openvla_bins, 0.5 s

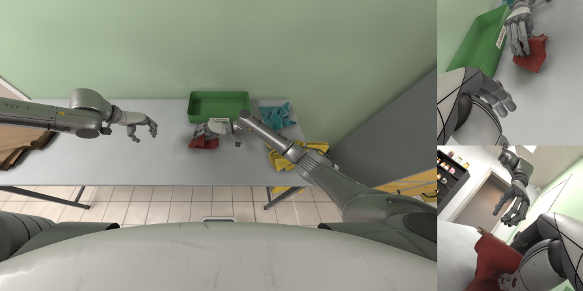R -101 -36 749, -74 40 54, -67 -37 -64, 9, tips 17 40 133, 25 65 135, 7 65 135, -11 61 132. L -322 -37 641, -10 61 79, -76 46 -45, 50, tips 13 -18 134, 25 -84 135, 7 -84 135, -12 -84 132. Base. Head 0 57. Camera 1454, 0 -54 -84

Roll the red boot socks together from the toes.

129 128 127 128 125 127 0 128 125 129 128 129 128 128 129 129 128 129 129 128 128 128 128 128 128 121 128 128 128 128 128 128 128 128 128 128 128 128 128 128 128 128 128
